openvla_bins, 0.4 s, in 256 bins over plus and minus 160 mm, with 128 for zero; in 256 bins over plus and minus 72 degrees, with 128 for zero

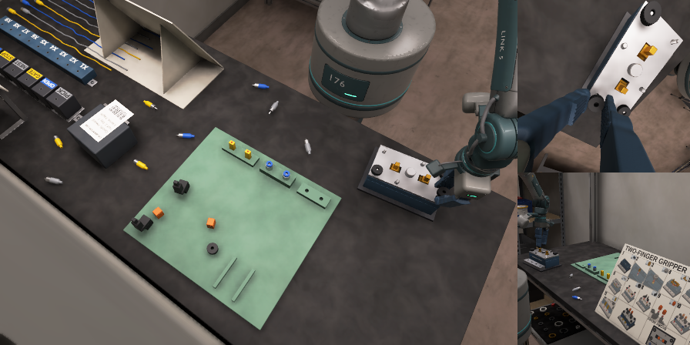R 407 33 790, 6 36 93, 20 -92 34, 23. Base. Camera 810, -1 -49 -87

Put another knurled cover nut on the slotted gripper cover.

128 131 134 128 128 128 1 128 128 128
